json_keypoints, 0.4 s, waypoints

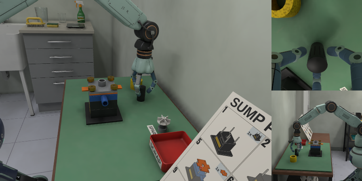R 573 112 60, 0 0 -100, 41 -91 0, 46, tips 0 -31 146, 27 16 146, -27 16 146. Base. Camera 331 -611 435, 26 86 -45, 96 -26 6
{"arm": {"points": [573.3, 111.3, 180.1, 559.4, 142.0, 60.3, 586.4, 81.5, 60.0], "thumb": [0.0, -31.1, 145.8], "index": [27.3, 15.7, 146.0], "middle": [-26.5, 15.6, 146.3]}, "base": [0.0, 0.0, 0.000]}

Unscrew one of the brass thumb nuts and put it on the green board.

{"arm": {"points": [573.3, 111.3, 187.3, 559.0, 142.6, 67.5, 586.6, 80.9, 67.2], "thumb": [0.0, -31.7, 146.8], "index": [27.8, 16.0, 147.0], "middle": [-28.0, 16.5, 146.3]}, "base": [0.5, -0.7, -0.001]}
